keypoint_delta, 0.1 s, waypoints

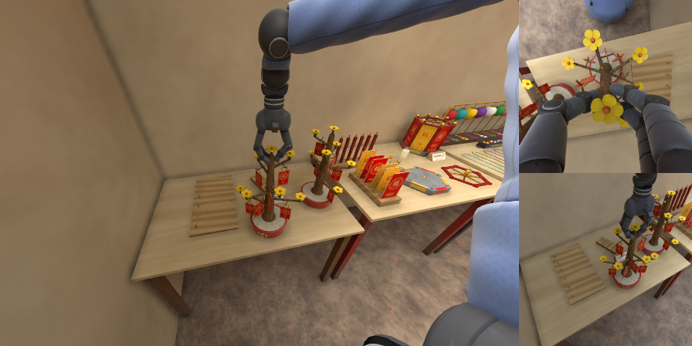R 43 333 538, 0 100 0, -100 0 6, 13, tips 0 -20 176, 15 16 177, -15 14 177. Base. Head -12 37. Camera 727, 0 60 80, 100 0 0

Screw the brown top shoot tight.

R500501500485500493515500508t500517493i500488495m500490496 B500500500 E501500
